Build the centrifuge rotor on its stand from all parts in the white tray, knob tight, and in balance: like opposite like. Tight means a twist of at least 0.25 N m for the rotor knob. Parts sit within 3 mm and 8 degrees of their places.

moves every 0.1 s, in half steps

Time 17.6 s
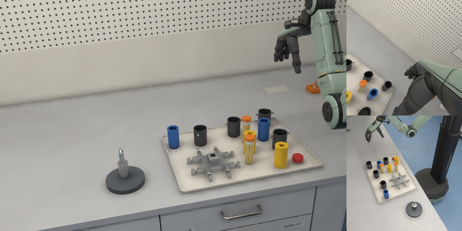C527 R596613558500600500478500598115t519487648i527625649m505626650r484626645e610619471

hold
B500500503
B500500510
B500500519
B500500529
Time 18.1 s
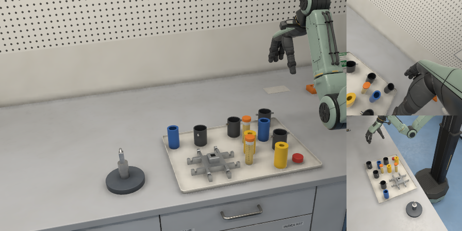C527 R589613557500600500474500597115t519487648i527625649m505626650r484626645e608619471

R496500499 B500500537
B500500545
B500500551
B500500557
R498500499 B500500560
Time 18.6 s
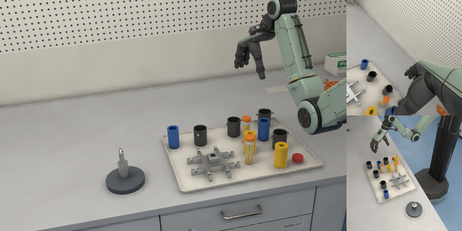C527 R556613548500600500456500590115t519487648i527625649m505626650r484626645e592619468

B500500563
B500500564
B500500564
B500500562
B500500558
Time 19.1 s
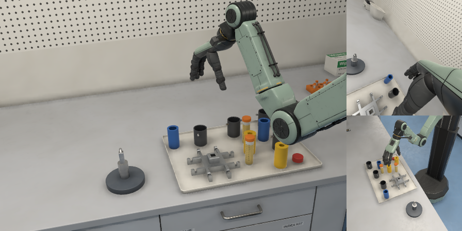C527 R517613528500600500436500577115t519487648i527625649m505626650r484626645e571619459

B500500553
B500500547
B500500541
R502498501 B500500532
B500500523
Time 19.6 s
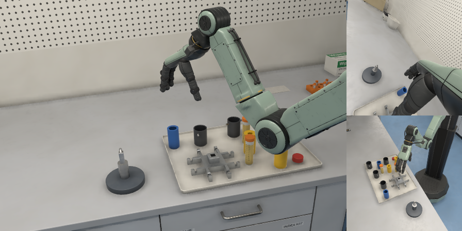C527 R496613510500600500425500566115t519487648i527625649m505626650r484626645e559619450

R503500503 B500500513
B502500505
R502500501 B511500500
B524500499
B537500499
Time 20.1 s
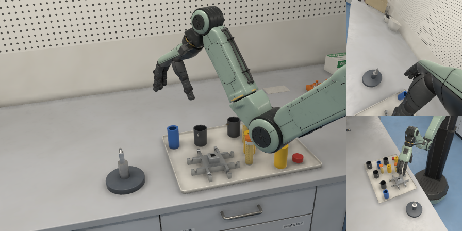C527 R490612513499600500424499565115t519487648i527625649m505626650r484626645e554619452

B544500500
B545500500
B539500500
B527500500
B512500500
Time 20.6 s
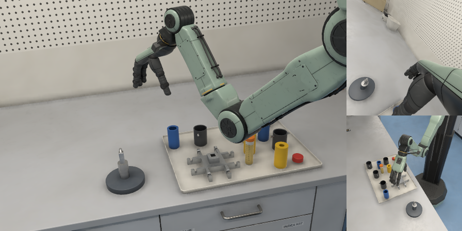C527 R473613527500600500424501565115t519487648i527625649m505626650r484626645e537618465

hold
hold
hold
hold
hold
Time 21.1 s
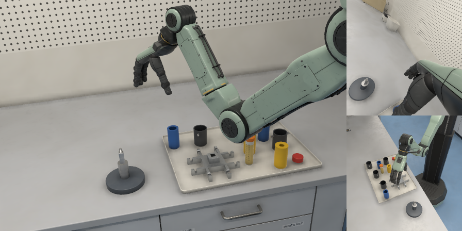C527 R473613526500600500424500565115t519487648i527625649m505626650r484626645e537619466

hold
hold
hold
Rr500499500
Ri501500500m501500500r500479501
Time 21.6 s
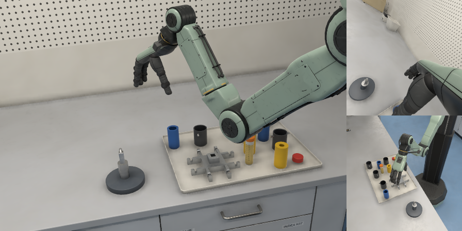C527 R474613526500600500424500565115t519487648i527625649m505626650r484626645e537619466

Ri503500500m502500500r500444487
Rm503500500r502427452
Rr503449440
Rr503479454
Rr501497481
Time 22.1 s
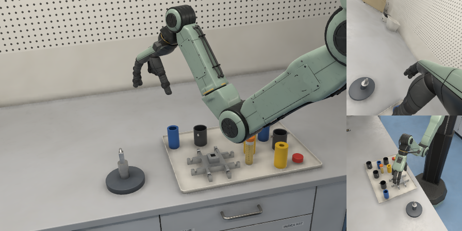C527 R474613526500600500424500565115t519487647i530625649m508626650r487548586e537619466

Rr500499492
R502502500t500501500i500497501m500499500r500501495
R518516498500508500500
R538534497500516500500t500509502i500492501m500494500r500501498
R558552494500522500500t500505501i501499500m500499500r500500499
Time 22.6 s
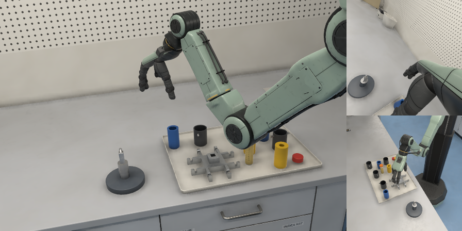C527 R479618526500600500429500571109t520492649i530619651m508622650r487549579e540622463

R570562493500528500500t500507501i501497500m500497500
R574568492500532500500t500507500i500496500m500495500
R574568492500532498500t500505500i500491500m500491500r500500501
R574568492500530498500t500506500i500490500m500490500
R572570492500530498500t500507500i500490500m500489500
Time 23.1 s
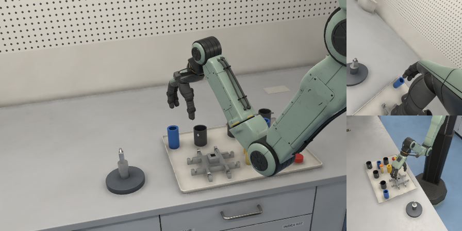C527 R500636524500600500453500588091t520501649i531609650m508612650r487549580e554636449

R570574493500528500500t500510500i500490500m500489500
R568576493500528500500t500510500i500490500m500489500
R565578494500526498500t500510500i500490500m500489500
R559580496501524498500t500509500i500491500m500489500
R548586494501522498500t500509500i500496500m500494500
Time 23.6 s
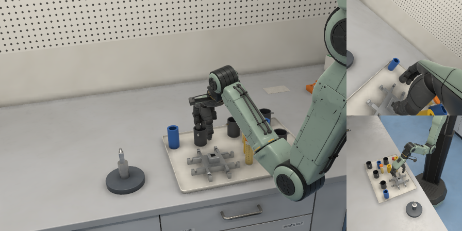C527 R516656522500600500474500597062t520515649i531595650m508597650r487549580e568644433

R540590494500518500500t500508500i500495500m500495500
R528578497500512500500t500502500m500496500
R514560499t500503500m500496500
R504534499t500506499i500495499m500496499r500500499
Rt499500500i500499500m500499500
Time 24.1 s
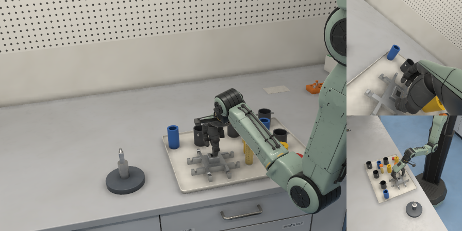C527 R522674522500600500483500599045t520524649i531588650m508589649r487549580e574646424

Rt499500500
Rt500498500i500502500
R500502500r500500501
R500518500
R500536500t500502500i500498500m500499500
R500542500t500505500i500495500m500495500
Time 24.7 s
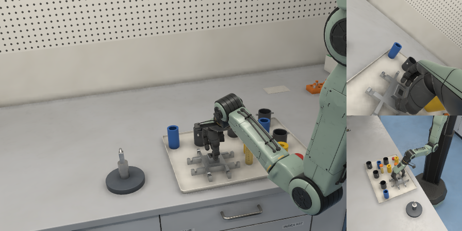C527 R522679522500600500483500599046t520523649i531589650m508589650r487549580e575647423

R500538500i500495500
R502524500t500505500i500495500m500495500
Rt500504500i500495500m500495500
R500502500t500504500i500495500m500495500
Rt499500500i500499500m500499500
Rt501513497i499494498m500494498r500500498
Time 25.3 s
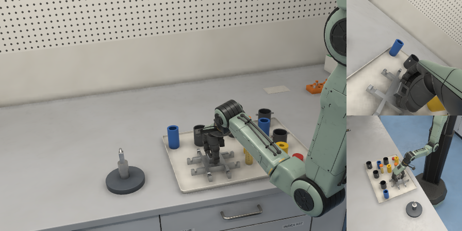C527 R523683522500600500483500599035t519528649i531582650m508582650r487549580e576647422

Rt503528492i498487496m499488495r500500496
Rt504540485i498480494m499482492
Rt504538486r500500496
R498496500t504538486i498480494m499481493r500500497
R487478499r500500497
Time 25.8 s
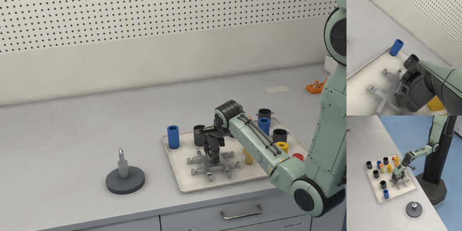C527 R522683521500600499483501599032t519531648i531582650m508582650r487549574e576647422

R470454495500502500500r500500497
R445432493502504500500
R425422490502504500500m500481492r500501497
R415422488500504500500
R413428489498506500500r500501497
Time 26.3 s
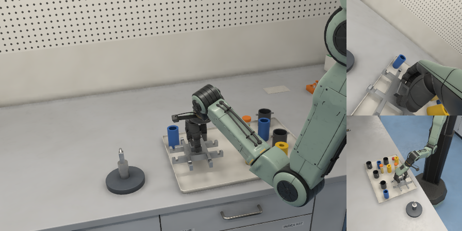C527 R507668519500600501487500599031t519531648i531581650m508581650r487550570e567645429

R413432489500506500500
R412432487500504500500r500501498
R412432485500504500500
R414434486498506500500
R427444489
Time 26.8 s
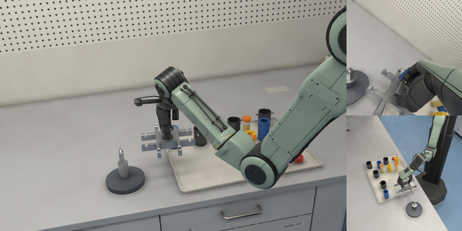C527 R483651516501600500492500600031t519531648i531581650m508581650r487551568e547637439

R445456493500502502500
R472474495
hold
R504494499
R502494500
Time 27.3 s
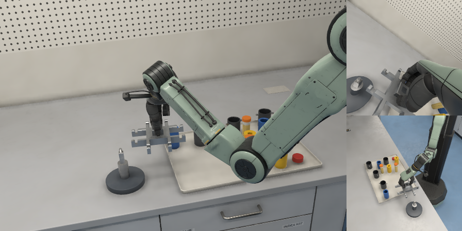C527 R475646515500600500493500600031t519531648i531581650m508581650r487551568e541633441

R498494499
R476494494
R452492489500498500500
R426492483500494500500
R408492477500492500500
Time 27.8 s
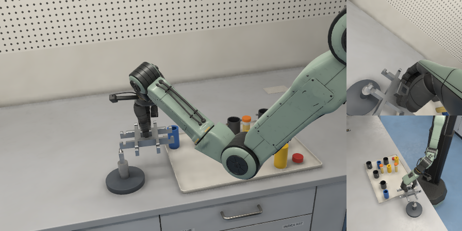C527 R462646512500600500490500600031t519531648i531581650m508581650r487551568e535630442

R401490475500492500500
R404490476500492500500t505539485r500501499
R427502481
R454516489500496502500
R480526495
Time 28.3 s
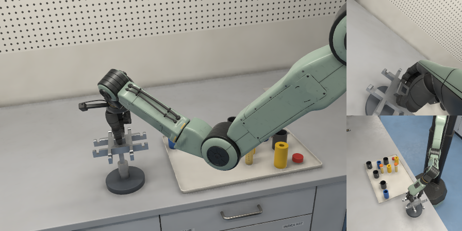C527 R443648507501600500485501599031t520531648i531581650m508581650r487552567e522622442

R496528499
R502526500
R504520499
R502508500
hold
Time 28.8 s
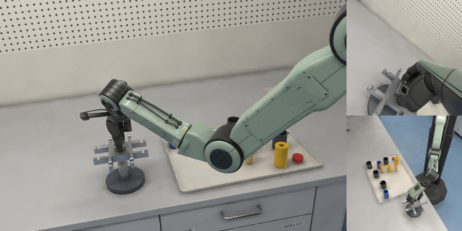C527 R442655507501600500485500599031t520531648i531581650m508581650r487552567e524624441

hold
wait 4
R504492499
hold
hold
hold
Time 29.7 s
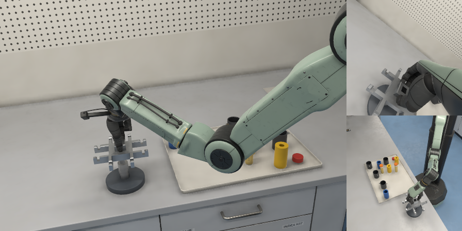C527 R442654507500600500485500599031t520531648i531581650m508581650r487552567e524624441

R500512498
R500528498
R502532500
R502526500500504500500
R502516500500510500500
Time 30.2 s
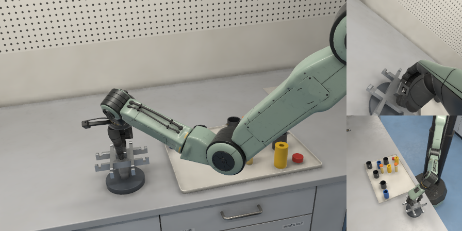C527 R442663507501600499487501599031t520531648i531581650m508581650r487552567e525625440

R502504500502514500500
R502496500502516500500
R502496500500514500500
R502496500500510500500
hold
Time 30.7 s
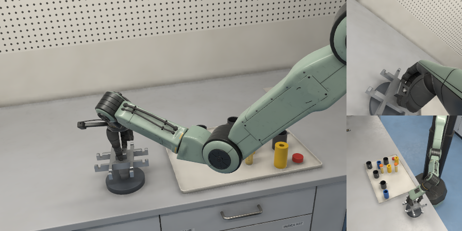C527 R442663507501600500498500600031t518531648i531581650m509582650r487552567e523623440

hold
R504496499500486500500t508538485
R504500499500474500500t506530490i498486496m499485494
R502498500500482500500t501510498i499495499m500495499
Rt497500500i500499500m500501500
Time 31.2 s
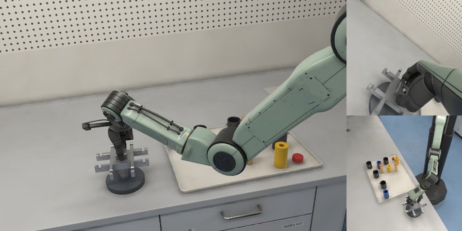C527 R443663507501600500486500599032t521531648i531582650m509582650r487552567e525625440

R500498500t497499500i500499500m500501500
R500496500i500500499m500501500
R502494500t499500500i500501500m500501500
R504488499t499498500i500503500m500503500
R508472500t500494499i500507500m500507499r500499504
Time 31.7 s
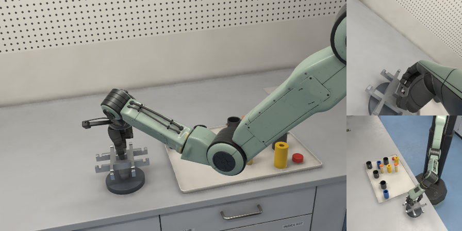C527 R443661507501600500486500599039t518527649i531585650m509585650r487552567e525625440

R519458502t500498500i500503500m500502500r500498506
R553464505500502500500t501498500i500503500m500503500r500499506
R588482507498504500500i499500500m499500500r500499506
R607492507498504500500t501500500m499500500r500499506
R607496509500506500500i500499500r500498505
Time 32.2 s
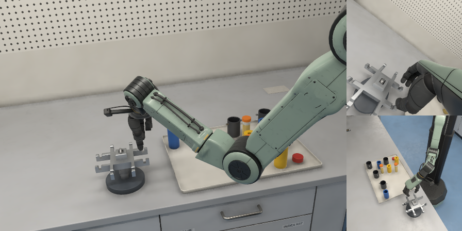C527 R463654509499600500489500599045t519524649i530588650m508588650r487549577e535632439

R607500509500506498500r500499503
R605504507500506498500
R605504507500506498500r500500501
R605504509
R605502509500504498500
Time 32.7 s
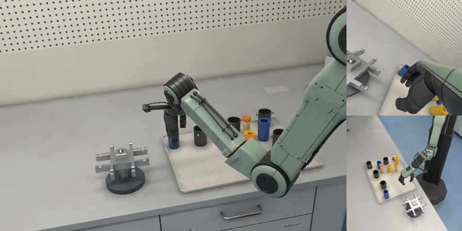C527 R491654511499600500493500600044t519524649i531587650m508588650r487548579e553640434

R607502509500506498500
R605502507500506498500
R603504508500506498500
R603502510500506498500
R605502509500506498500
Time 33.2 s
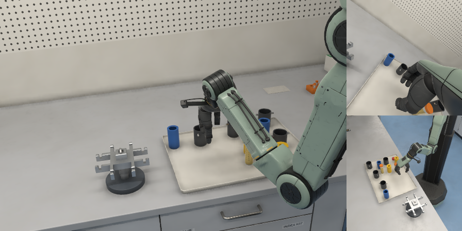C527 R520655513499600500499500600044t519524649i531587650m508588650r487548580e568645428

R605502507500506498500
R605502507500506498500
R605502507500506498500
R605502507500506498500
R603502510501506498500
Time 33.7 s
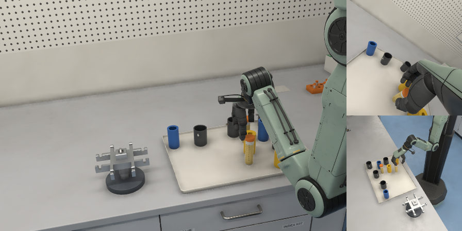C527 R549655515500600500504500600044t519524649i531587650m508588650r487548580e578647421

R603502510501506498500
R603502508500506498500
R603504508
R603510510502506500500
R601518508502506500500
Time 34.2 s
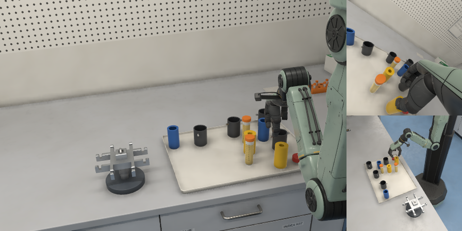C527 R578657518499600500509500600044t519524649i531587650m508588650r487548580e582647416

R597532507500506498500
R592546506
R578564506501504498500
R559576506501504498500
R535574502
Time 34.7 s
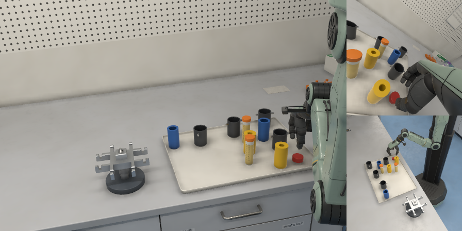C527 R599673520499600500512501599044t519524649i531587650m508588650r487548580e583648412

R515560501
R502534500
hold
hold
hold
